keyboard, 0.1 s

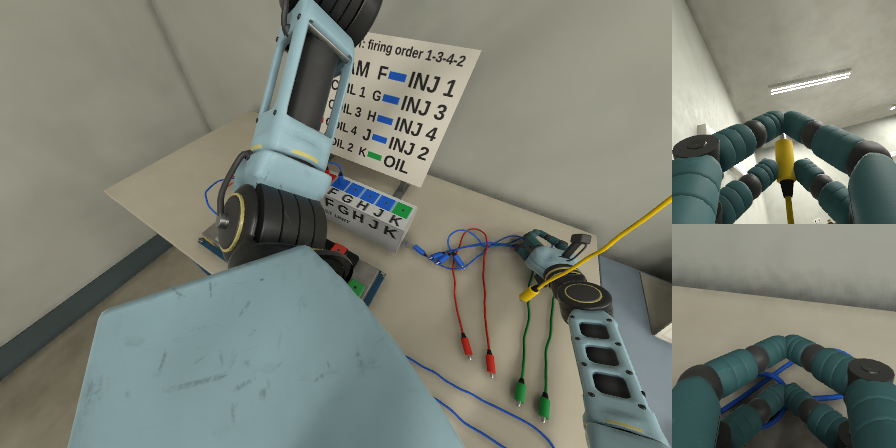R 514 484 325, 31 34 89, 94 0 -33, 0, tips 19 -4 129, 19 5 130, -19 5 130, -19 -4 130. L 293 -333 158, 43 -73 -53, -53 27 -81, 0, tips 19 5 130, 19 -6 130, -19 -11 131, -19 14 131. Base. Head 68 52. Camera 1335, 0 79 61, 100 0 0

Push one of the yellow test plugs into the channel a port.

-
